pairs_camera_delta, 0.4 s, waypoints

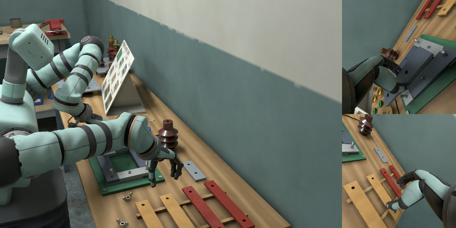R -18 170 968, 1 91 41, 80 -25 55, 54, tips 12 6 105, 18 72 105, 4 72 106. L -231 93 1254, -1 84 54, -93 19 -31, 34, tips 12 -17 104, 17 -63 105, 3 -64 105. Base. Camera 1493, -2 -92 -40

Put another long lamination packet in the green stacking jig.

R: position x=+0 y=-1 z=+0 rotation rx=-0.1 ry=+0.0 rz=+0.0 grip=+1 thumb thumb_x=+0 thumb_y=-1 thumb_z=+0 index index_x=+0 index_y=+0 index_z=+0 middle middle_x=+0 middle_y=+1 middle_z=+0 | L: position x=-4 y=+24 z=+9 rotation rx=-0.1 ry=-0.2 rz=+0.3 grip=-15 thumb thumb_x=+2 thumb_y=-26 thumb_z=-8 index index_x=+0 index_y=+17 index_z=-4 middle middle_x=+0 middle_y=+9 middle_z=-2
